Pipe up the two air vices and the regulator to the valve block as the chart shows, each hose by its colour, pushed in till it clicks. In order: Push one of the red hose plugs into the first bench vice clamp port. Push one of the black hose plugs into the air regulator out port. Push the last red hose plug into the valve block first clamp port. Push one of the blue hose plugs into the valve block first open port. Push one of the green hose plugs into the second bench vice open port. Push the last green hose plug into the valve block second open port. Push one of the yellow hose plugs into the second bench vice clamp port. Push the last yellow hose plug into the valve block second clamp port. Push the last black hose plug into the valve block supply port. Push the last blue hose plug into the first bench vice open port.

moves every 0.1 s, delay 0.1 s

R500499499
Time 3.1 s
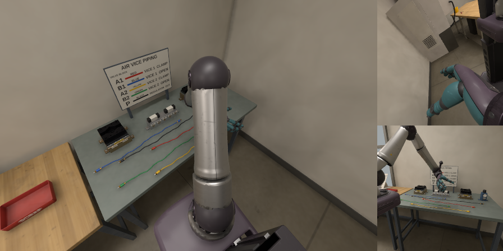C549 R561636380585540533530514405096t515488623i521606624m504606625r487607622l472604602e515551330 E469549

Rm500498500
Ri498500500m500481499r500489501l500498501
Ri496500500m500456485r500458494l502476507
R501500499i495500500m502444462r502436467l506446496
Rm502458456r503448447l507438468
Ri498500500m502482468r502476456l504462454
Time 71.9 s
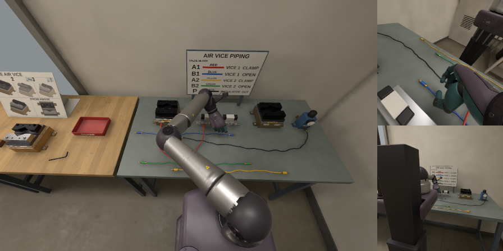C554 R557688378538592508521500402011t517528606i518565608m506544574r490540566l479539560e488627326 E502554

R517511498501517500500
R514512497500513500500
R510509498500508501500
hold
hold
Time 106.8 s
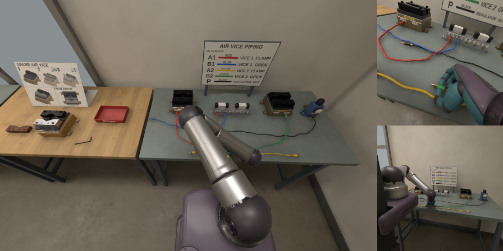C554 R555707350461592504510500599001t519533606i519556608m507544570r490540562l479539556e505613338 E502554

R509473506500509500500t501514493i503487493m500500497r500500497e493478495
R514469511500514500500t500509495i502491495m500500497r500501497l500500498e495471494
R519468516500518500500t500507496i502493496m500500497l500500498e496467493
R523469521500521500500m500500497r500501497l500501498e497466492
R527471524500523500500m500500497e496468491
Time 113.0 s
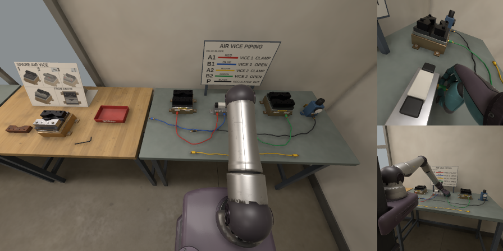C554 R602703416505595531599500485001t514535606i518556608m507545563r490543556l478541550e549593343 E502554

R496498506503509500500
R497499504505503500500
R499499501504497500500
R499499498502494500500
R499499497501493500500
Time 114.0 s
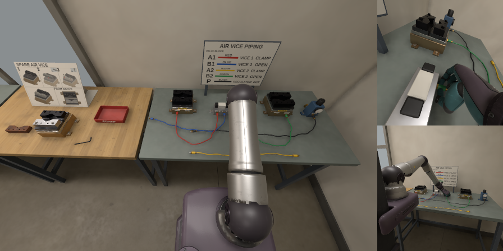C554 R601703414505595532599500484001t515535606i518556609m507545563r490543556l478541550e548592341 E502554

Rt503513493i503487492
R499499500t500499500i500499500
Rt500498500i500502500
R499498500t500495501i500504499
R499492498502502500500t500491501i499509499m500499503r500498502l500499502
R499483496504503499500t502492501i499509499m500499506r500499504l500498505
R500472491505507499500t502498499i499506499r500497505l500499504
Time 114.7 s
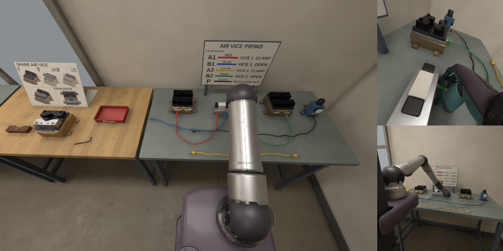C554 R601702415505594533599500483011t515528607i518564608m507544564r490542557l478541551e548592341 E502554

R500465486505510499500t502502499i500501500m499500506r500499506l501499506e486474491
R502462480504515499500i500498500m499500506
R505465474503518499500r500500504l501499504
R511473467501522500500l500500502
R518481462500523500500r500500502
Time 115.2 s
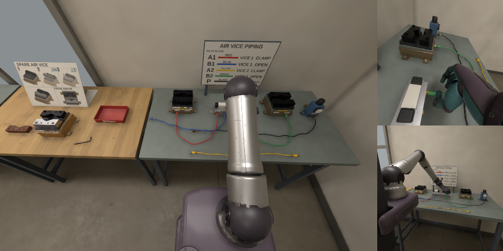C554 R602688408513592537594500467012t517528606i517566608m506544573r490540564l479539559e543581338 E502554

R523488458500524500500m500500501
R527492456500525500500
R530495455500525500500e520493495
R531496455500525500500
R532499454499525500500
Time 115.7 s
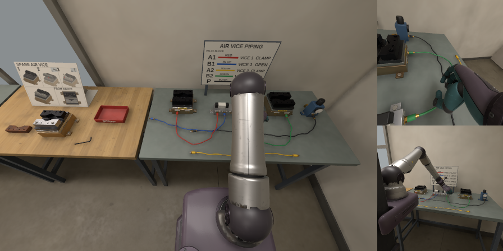C554 R613684390525592530576501435011t517528606i517566608m506543574r490540566l478539559e548575335 E502554

R532500454499525500500e531498495
R533501454499525500500
R534501454500524500500e536499493
R534502454500524500500e537501492
R534502454500524500500e537502491
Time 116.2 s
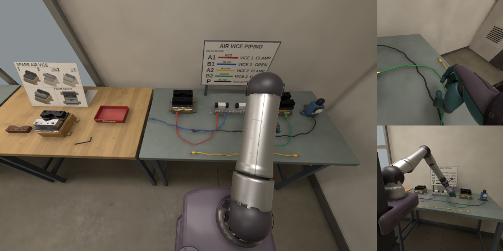C554 R626685371534592520550500413011t517528606i517566608m506543574r490540566l478539559e561575332 E502554

R534503454500525500500e540504489
R535504454500525500500e540507489
R534506455500524500500e540508488
R533507456500523500500e541510486
R530508460500521500500e538512487
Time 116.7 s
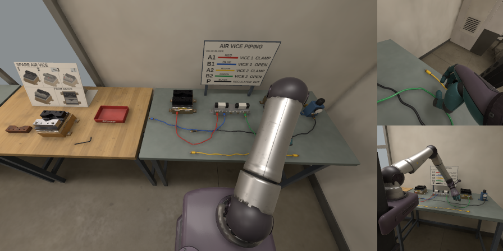C554 R640687353539592507518500402011t517528606i517566608m506543574r490540566l478539559e576577328 E502554

R527510464500519500500e536513487
R521513471500516500500e533515488
R516515477500512501500
R510511485
R505506492500504500500
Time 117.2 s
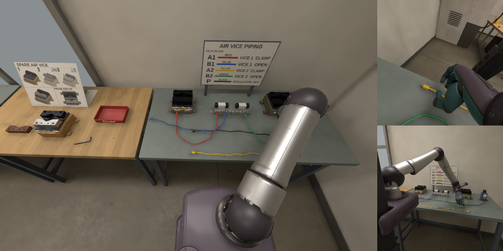C554 R648691342539592499498500400011t517528606i517566608m506543574r490540566l478539559e587581324 E502554

R501502497
hold
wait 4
R498499499
hold
hold
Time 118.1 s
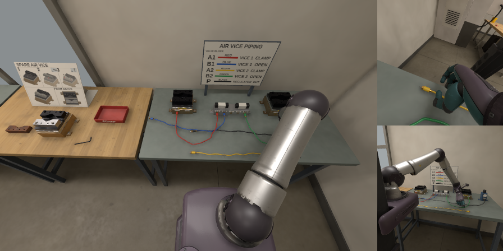C554 R649692341539592498496500400011t517528606i517566608m506543574r490540566l478539559e589583323 E502554

hold
hold
R505505499
R511512498500499500500
R516519498
R518523497
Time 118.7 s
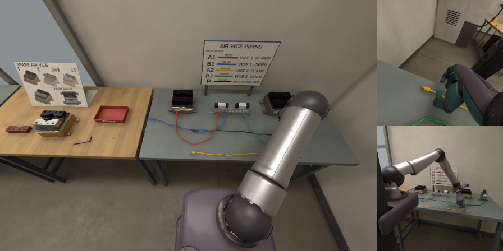C554 R651695341539592498496500400011t517528606i517566608m506543574r490540566l478539559e590586323 E502554

R517524498
R515524498
R512522498
R509519498
R505516499
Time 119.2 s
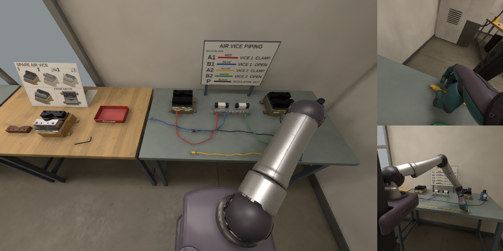C554 R657703341539592498497500400011t517528606i517566608m506543574r490540566l478539559e594594324 E502554

R503512499
R501508499
hold
hold
hold
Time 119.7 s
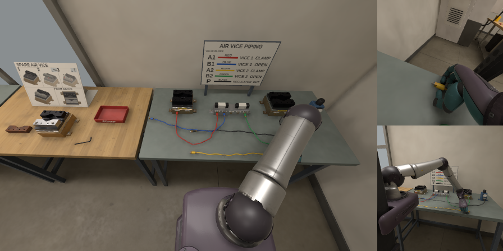C554 R658708341539592499497500400011t517529606i517566608m506543574r490540566l478539559e595598324 E502554

Rt501504500i501495500
hold
hold
Rt500502500i500495500
Ri500495500
Rt499502500
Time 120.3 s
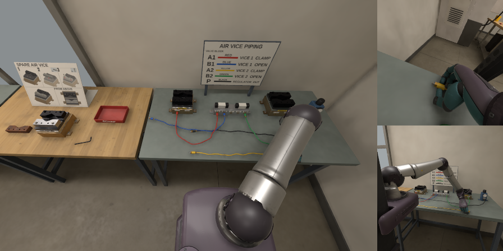C554 R659708341539592499497500400004t518533606i518560608m506543574r490540566l478539559e595598324 E502554

Rt500501499i501498499
Rt501508496i502492495m500500498r500500498l501500498
Rt502514492i503486491m500500497r500500497
Rt502516492i503485491m500500497l501500497
R499498498500499500500t501513494i502488494m500500497r500500497
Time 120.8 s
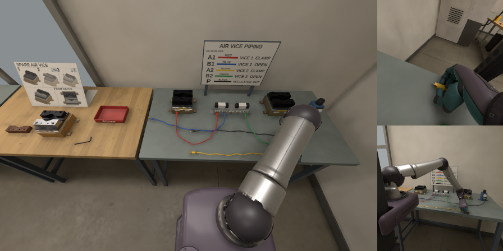C554 R658708341539592499497500400001t518534605i519557606m506544572r490540563l479539558e595599324 E502554

R499492499500498500500t500508497i501492497m500500497r500500497l501500497
R499484499500496500500t500507498i501493498m500500497
R500475503501492500500i501493497m500500497r500500497l500500498
R500470507500488500500t501507497m500500497l500500498e489471498
R501469514500483500500m500500497r500501497l500500498e485471500
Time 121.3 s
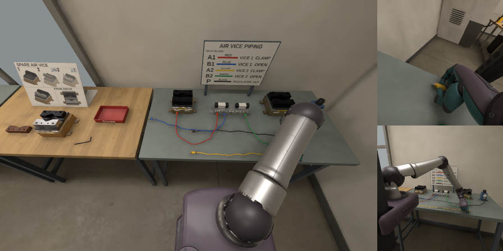C554 R658703341539592501502500400001t518534606i518558608m506544567r490540560l479539554e594592323 E502554

R501470519500480500500
R502473525500477500500m500501497l500501499
R502475528500476500500
R502479530500475500500r499501499l500501499
R501481532500474499500
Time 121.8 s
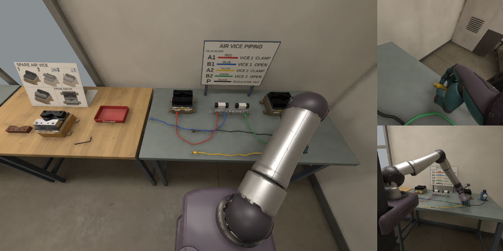C554 R659693350537592512531500405002t518534606i518558608m506545563r491541557l479540552e589583323 E502554

R500485532500474499500
R499487534501474499500r500501499l500501499
R497490535501474500500
R496491536500474500500
R495493537500474500500
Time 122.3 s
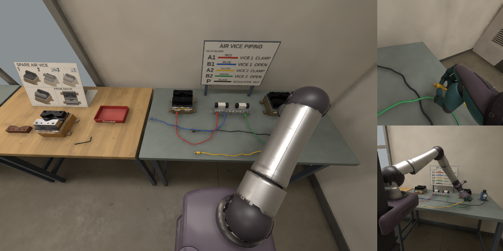C554 R659687365530592524562500422002t518534606i518558608m506545563r490542556l478541551e586578323 E502554

R494496538500474500500
R492498538501474500500
R491500539501474500500e496503504
R491503539501474500500t501508496i502491495r500501500
R491507539500474500500t501507497i502492495
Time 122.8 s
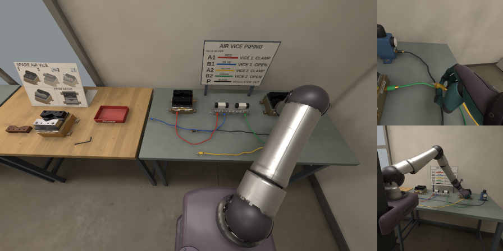C554 R656686381520592534586500449002t518534606i518558608m506545563r490542556l478542551e585578324 E502554

R492512537500474500500
R492517535500474500500t501509496i502491495
R494523531501476500500t501511495i502489494
R495528526501479500500t501512493i502487492
R496530520501483500500t501514492i501486491
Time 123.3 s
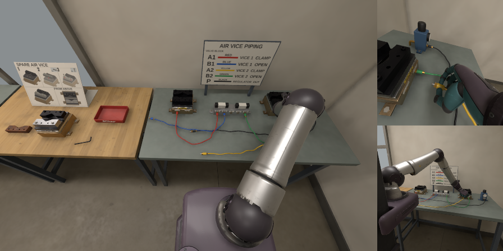C554 R653693395507592538598500482002t518534606i521557608m506545563r490543556l478542551e587586325 E502554

R498529514501487499500t502516491i501485490
R498521508501492499500i504484490
Rt502515492i503486491
Rt501510495i502490494m500501499r499501499
Rt500506497i501493496
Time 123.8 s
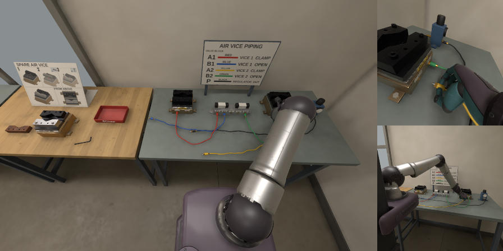C554 R652702400502592539600500496001t518535606i519557607m506545563r490543556l478542551e588592327 E502554

hold
hold
R501500506497500500500
R501501513495501500500
R502501519495501501500
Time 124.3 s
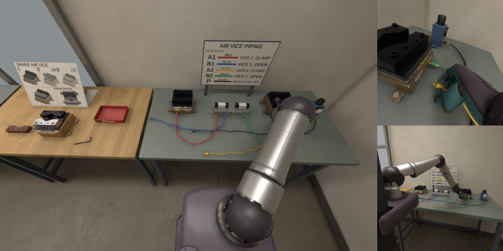C554 R653702401502592538600500496002t518534606i518557608m506546562r489544555l478542551e590594327 E502554

R500501521
R500499519
R500499515m500500501
R499499512500502500500
R499499509500504500500
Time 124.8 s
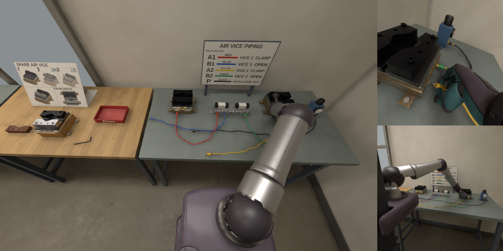C554 R653703408501594534600500495002t518534606i518557608m506546562r489544555l478542551e592600327 E502554

R498499506
hold
Rt502508496i502491495
Rt502510495i502489493
Rt503512494i503487492
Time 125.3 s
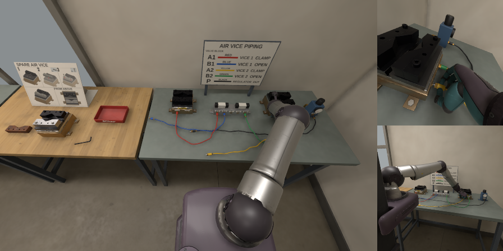C554 R653703411502594534600501492002t517535605i518557607m506546563r489544555l478542551e592603328 E502554

Rt503514493i503486491
R499498501t503516492i503485491
R499498502501501499500t504522486i505480485r500499500
R499498503501502499500t504523485i505478484
R498498506501504500500t504525484i505477483
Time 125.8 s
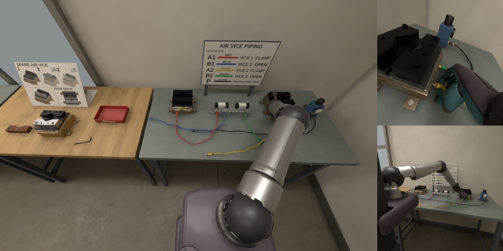C554 R653703411503594534600500491002t517535605i519557607m506546563r490543555l478542551e591604329 E502554

R498498508501506500500
R497498511503509500500
R495498511505512499500
R495498511506510499500
R498499511507501499500
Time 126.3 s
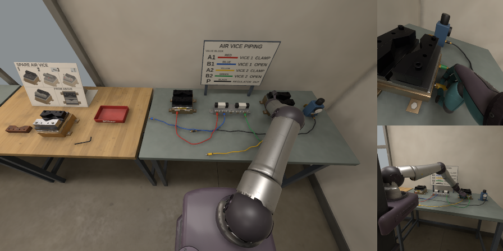C554 R653703413506593536598500482001t515536605i519557607m506546563r490543556l478542551e590607331 E502554

R500498510504493499500
R501497508497488500500
R500495508491490501500
R499494509488498501500
R496495509491506501500
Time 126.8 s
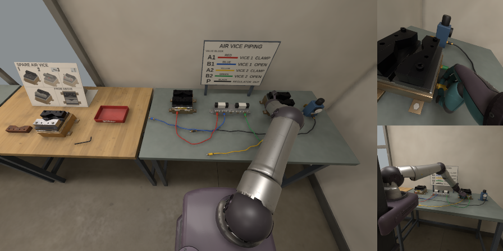C554 R653703414505594535599500486001t514536605i518557607m506546563r490543556l478542551e591609331 E502554

R495496509499510500500
R495497507504508500500
R497498504505501499500
R498498501503495499500e499488499
R498498499502492500500
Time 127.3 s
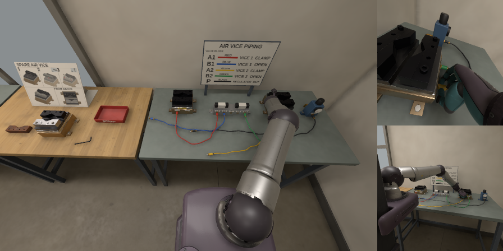C554 R653703414507594533598500478000t513536605i518557608m506546563r490543556l478542551e589610331 E502554

R498498498501493500500
R498498498
R498498499500497500500
hold
hold
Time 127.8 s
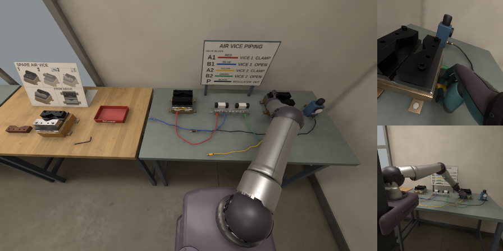C554 R653703413505594534599500485001t515536606i519557608m506546563r490543556l478542551e590607330 E502554

hold
Rt504520488i504480487
Rt502508496i502492496
Rt500499500i500501500
Rt500497501i499503500
Rt500495500i499504499
Rt501492500i499507499m500499505r500499502l500499501
